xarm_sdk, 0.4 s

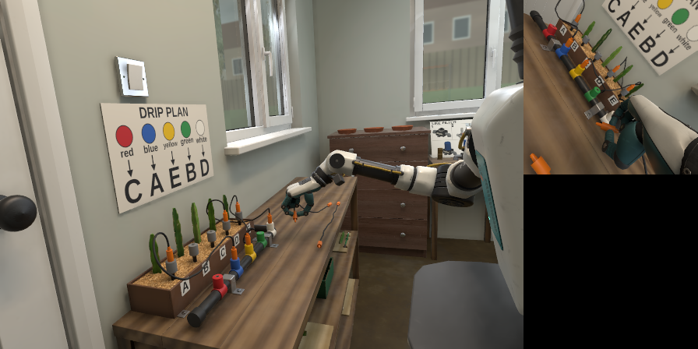R 563 -441 85, 27 1 -96, 83 51 24, 1, tips 18 35 106, 18 57 109, 7 45 63, -10 43 56, -22 42 51. Base. Camera 176 447 409, 48 -86 -18, -88 -47 -8
arm.set_servo_cartesian([562.6, -440.8, 84.8, 166.3, 7.2, 119.6])
arm.set_gripper_position(8)
arm.move_thumb(18.0, 35.1, 106.4)
arm.move_index(18.5, 57.2, 108.6)
arm.move_middle(6.8, 45.0, 63.1)
arm.move_ring(-10.0, 43.3, 55.8)
arm.move_little(-21.7, 41.7, 50.5)
base.move(0.0, 0.0, 0.0)

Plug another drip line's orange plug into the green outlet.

arm.set_servo_cartesian([591.5, -400.5, 108.2, 164.5, 30.8, 130.8])
arm.set_gripper_position(0)
arm.move_thumb(21.0, 61.2, 87.3)
arm.move_index(24.4, 31.3, 88.1)
arm.move_middle(6.8, 44.5, 63.1)
arm.move_ring(-10.1, 43.5, 55.6)
arm.move_little(-21.1, 41.1, 50.9)
base.move(0.0, -0.1, 0.0)
